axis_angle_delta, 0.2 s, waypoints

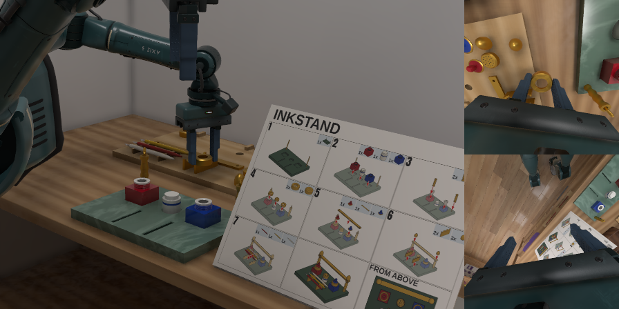R 332 -117 401, 0 0 -100, 0 100 0, 110. L 443 433 77, 1 1 -100, -95 -32 -1, 41. Base. Camera 213 -1132 613, 17 93 -32, 98 -17 3

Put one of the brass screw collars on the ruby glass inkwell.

right position: 0.0 0.0 0.0
left position: -9.5 -7.5 2.0; rotation: -0.12 0.11 -0.99 3.0; gripper: 3.1
base: 0.0 0.0 0.0
